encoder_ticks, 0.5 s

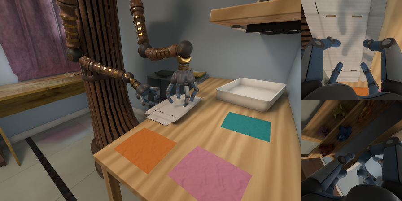R joints -1 -26 -27 96 -53 -24 49, 469 15 781, 80 15 -57, 56 11 82, 15, tips 0 0 179, 34 0 132, 0 35 132, -34 0 132. L joints -29 18 12 81 -4 -99 -115, 637 39 851, 0 0 -100, 67 74 0, 100, tips 0 60 179, 60 0 179, 0 -60 179, -60 0 179. Torso joints 546. Base. Camera 1010 -642 1178, -62 68 -40, 75 66 -4
2038,1747,1736,3139,1446,1774,2602,15,0,0,179,34,0,132,0,35,132,-34,0,132,1718,2254,2185,2973,2005,922,741,100,0,60,179,60,0,179,0,-60,179,-60,0,179,546,0,0,2048

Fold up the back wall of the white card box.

2036,1783,1730,3117,1472,1761,2592,15,0,0,178,34,0,132,0,35,132,-34,0,132,1713,2233,2182,2974,2011,939,749,100,0,60,179,60,0,178,0,-60,179,-60,0,179,546,0,0,2048
